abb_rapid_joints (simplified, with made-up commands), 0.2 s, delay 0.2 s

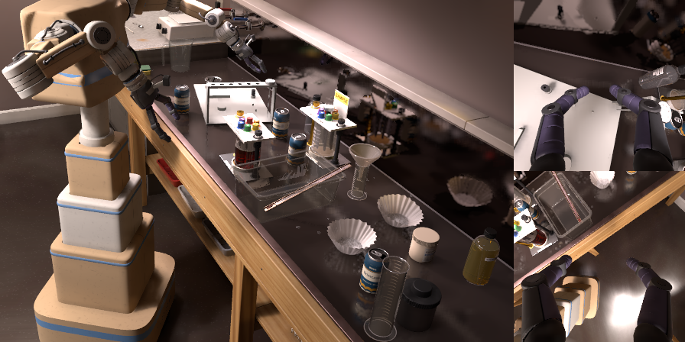R joints 101 80 -71 117 -83 3 -139, 414 -419 369, 54 17 -82, 3 -98 -18, 84, tips 0 -51 146, 0 50 146. L joints 72 73 -90 80 -29 -18 -133, 527 593 188, 67 20 -71, 60 -71 37, 31, tips 0 24 146, 0 -24 147. Torso joints 631. Base. Camera 815 -1776 1059, -10 86 -50, 99 15 7
T_ROB_R: MoveAbsJ [101.0,80.4,-70.6,117.3,-83.4,3.2,-139.3], v10, fine, tool0;
T_ROB_R: g_MoveTo 84.1;
T_ROB_R: Set_thumb [0.0,-50.8,146.0];
T_ROB_R: Set_index [0.0,49.9,146.5];
T_ROB_L: MoveAbsJ [72.5,73.0,-90.3,80.1,-29.3,-17.5,-132.8], v10, fine, tool0;
T_ROB_L: g_MoveTo 30.9;
T_ROB_L: Set_thumb [0.0,23.9,146.2];
T_ROB_L: Set_index [0.0,-23.5,146.5];
Set_torso [630.6];
Set_base [0.0,0.0,0.0];

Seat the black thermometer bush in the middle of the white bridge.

T_ROB_R: g_MoveTo 84.4;
T_ROB_R: Set_index [0.0,50.1,146.5];
T_ROB_L: MoveAbsJ [62.0,68.6,-97.9,68.0,-12.7,-23.1,-146.5], v300, fine, tool0;
T_ROB_L: g_MoveTo 31.1;
T_ROB_L: Set_index [0.0,-23.4,146.5];
